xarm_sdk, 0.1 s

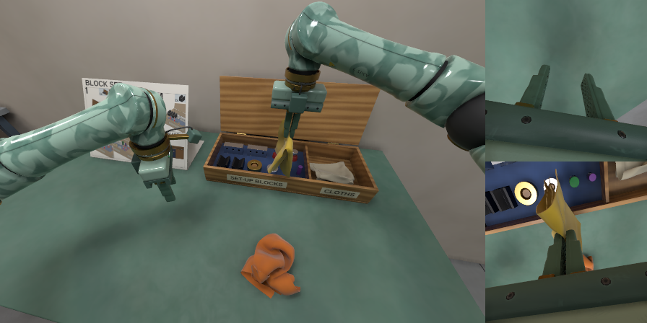R 554 -123 1083, 0 1 -100, -18 -98 -1, 3. L 439 180 994, 0 1 -100, -97 -24 0, 43. Base. Head 0 43. Camera 164 0 1342, 73 0 -68, 0 -100 0
right.set_servo_cartesian([554.4, -123.1, 1083.3, -179.6, -0.2, -10.6])
right.set_gripper_position(24)
left.set_servo_cartesian([438.9, 179.5, 994.2, -179.8, 0.7, -75.8])
left.set_gripper_position(333)
base.move(0.0, 0.0, 0.0)
head.move(-0.1, 43.0)

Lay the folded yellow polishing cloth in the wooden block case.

right.set_servo_cartesian([578.9, -148.1, 1081.7, -179.7, -0.5, -10.5])
right.set_gripper_position(10)
left.set_servo_cartesian([438.7, 179.6, 994.3, -179.8, 0.5, -75.9])
base.move(0.1, -0.2, 0.0)
head.move(0.0, 43.0)
